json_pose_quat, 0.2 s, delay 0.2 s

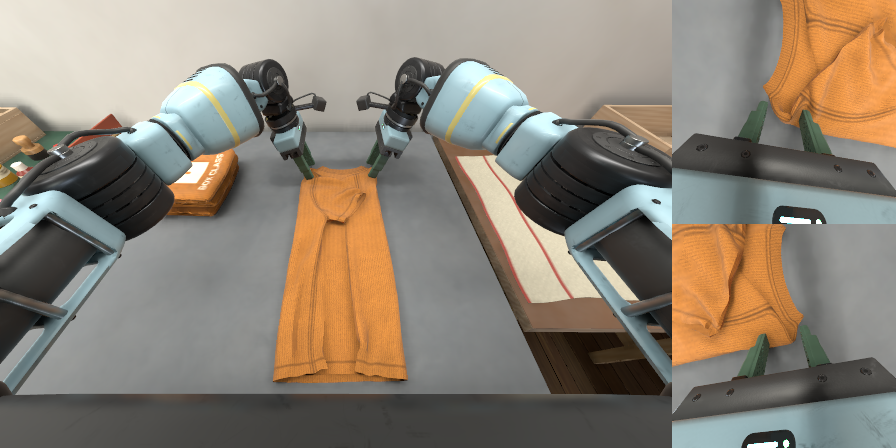R 699 -95 26, 1 31 -95, 100 0 1, 44. L 695 70 25, 0 -33 -95, -100 0 0, 45. Base. Head 0 52. Camera 222 0 393, 62 0 -79, 0 -100 0
{"right": {"position": [0.699, -0.095, 0.026], "rotation": [0.110, -0.698, -0.698, -0.114], "gripper": 0.044}, "left": {"position": [0.695, 0.070, 0.025], "rotation": [0.118, 0.697, -0.697, 0.117], "gripper": 0.045}, "base": [0.000, 0.000, 0.000], "head": [0.001, 0.908]}

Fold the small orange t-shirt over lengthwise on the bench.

{"right": {"position": [0.699, -0.093, 0.022]}, "left": {"position": [0.695, 0.069, 0.021]}, "head": [0.000, 0.906]}
